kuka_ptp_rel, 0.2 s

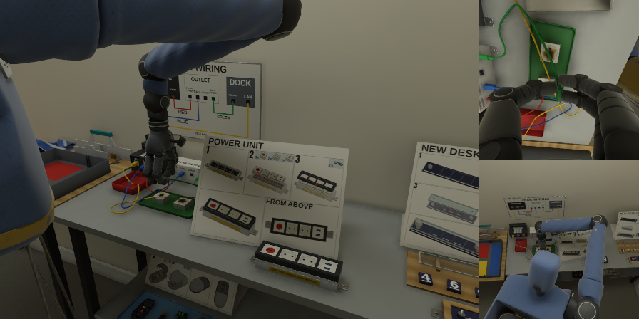R joints 92 -6 -110 102 -70 -3 -13, 536 246 107, 0 0 -100, -86 -51 0, 3, tips 0 -15 159, 15 7 161, -15 15 160. Torso joints 807. Base. Camera 109 -699 593, 57 73 -38, 79 -62 0

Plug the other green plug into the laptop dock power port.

PTP_REL {A1 -0.66, A2 -0.13, A3 0.89, A4 -2.62, A5 -1.02, A6 0.22, A7 12.06}
GRIP(0.0)
SET_torso({t1 -2.0})
